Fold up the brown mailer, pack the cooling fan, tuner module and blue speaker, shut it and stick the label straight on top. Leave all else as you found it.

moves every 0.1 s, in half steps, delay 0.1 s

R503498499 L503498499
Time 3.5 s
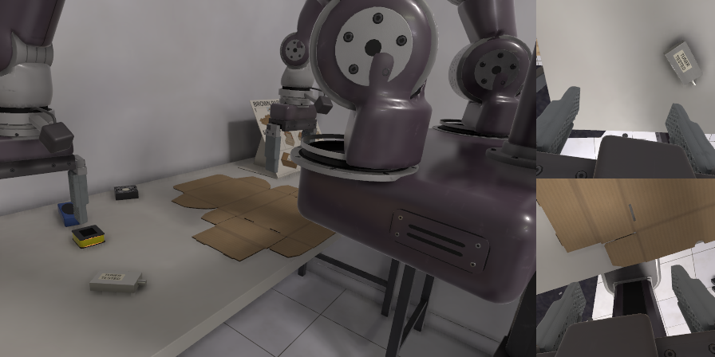C518 R515553427501600500572500569094e550437415 L426562354501600500572500569094e467448348

B500496502
B500485506
B501471512
B502458517
R510500508 L510492508 B502448521
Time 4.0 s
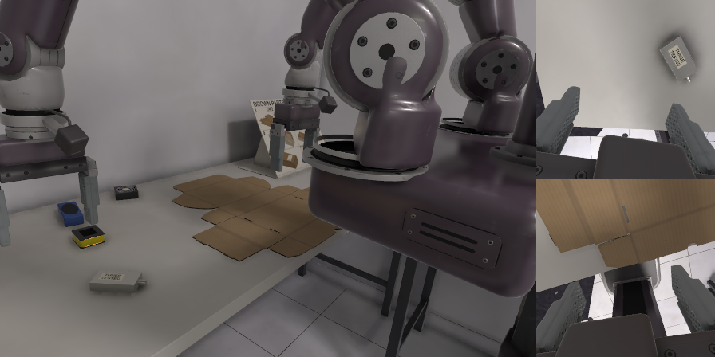C518 R519553431501600500571499571094e553436420 L432563356501600500570499571094e471448350

B502442524
B502439525
B502440525
B502445523
B502454519
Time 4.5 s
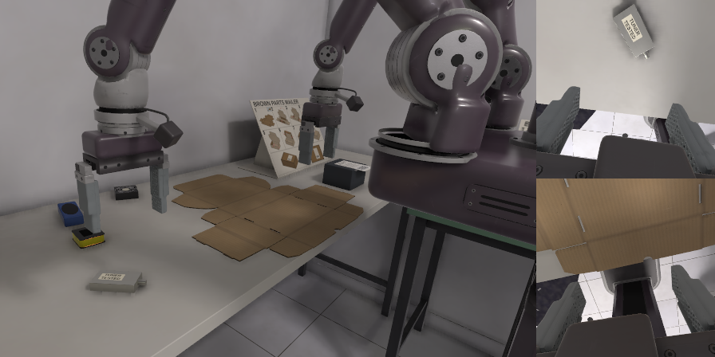C518 R535553450501600500564500577094e568437440 L454562367501600500564500577094e493448364

R501498498 B501465514
B501479508
hold
hold
hold
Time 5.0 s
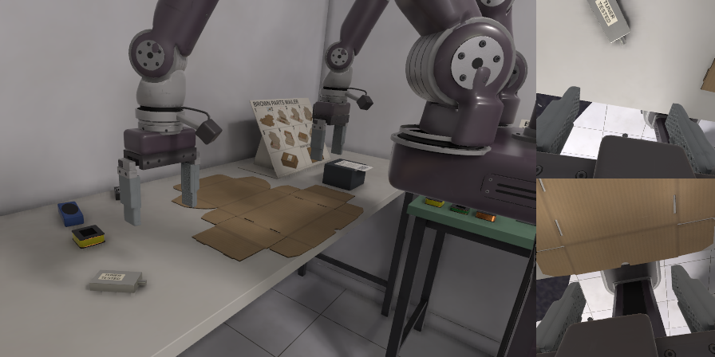C518 R540553458501600500562500579094e576437451 L463562373500600499561500579094e503448372

hold
hold
hold
R504492501e500494500 L504490501e498494499
R501478498e498480499 L501478498e498480499
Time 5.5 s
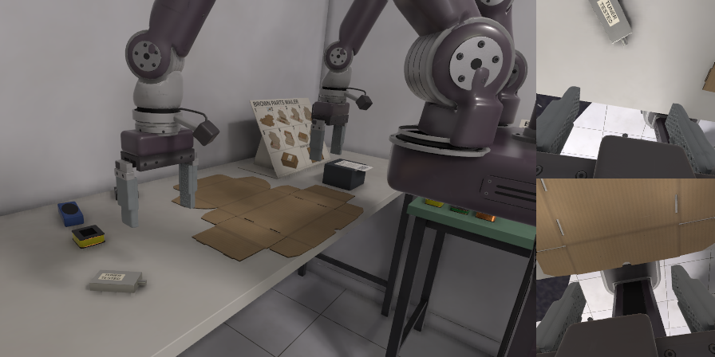C518 R540553458501600500562500579094e576437451 L463562373501600500561500579094e503448372

R501466498e498466499 L501466498e498468499
R503466499e497466501 L503464499e498468499
R504478501e497478501 L504476501e500480500
hold
hold
